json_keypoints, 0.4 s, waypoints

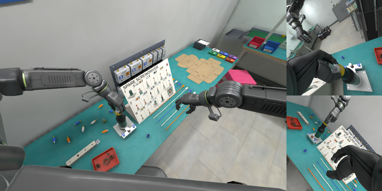R 402 -168 256, 0 0 -100, 50 87 0, 31, tips 13 18 105, 20 61 105, 5 61 105, -8 34 56, -18 33 50. L 399 160 218, -4 2 -100, 26 97 1, 20, tips 14 -24 104, 21 -57 106, 5 -56 105, -8 -35 48, -18 -35 43. Base. Head 4 52. Camera 127 4 705, 61 5 -79, 8 -100 0
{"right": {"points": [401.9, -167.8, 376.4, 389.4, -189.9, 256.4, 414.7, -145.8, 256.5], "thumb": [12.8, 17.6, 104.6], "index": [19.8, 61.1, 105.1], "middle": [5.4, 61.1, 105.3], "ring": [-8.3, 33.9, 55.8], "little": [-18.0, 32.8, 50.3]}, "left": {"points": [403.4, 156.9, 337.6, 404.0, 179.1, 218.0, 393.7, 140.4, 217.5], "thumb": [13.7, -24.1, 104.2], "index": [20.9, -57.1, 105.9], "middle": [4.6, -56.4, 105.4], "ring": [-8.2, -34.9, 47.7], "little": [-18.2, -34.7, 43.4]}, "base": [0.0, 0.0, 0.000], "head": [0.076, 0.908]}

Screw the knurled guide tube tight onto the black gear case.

{"right": {"points": [401.2, -166.6, 377.1, 388.9, -189.0, 257.2, 413.9, -145.1, 257.1], "thumb": [13.0, 17.5, 104.6], "index": [19.7, 61.2, 105.1], "middle": [5.3, 61.4, 105.3], "ring": [-8.3, 33.6, 55.9], "little": [-17.3, 32.9, 49.6]}, "left": {"points": [398.8, 150.4, 337.6, 409.9, 158.3, 217.7, 384.4, 153.0, 217.8], "thumb": [12.3, -36.2, 100.5], "index": [19.2, -47.3, 103.5], "middle": [4.6, -47.8, 102.5], "ring": [-8.0, -34.8, 47.9], "little": [-17.8, -33.9, 44.0]}, "base": [0.1, 0.1, 0.000]}
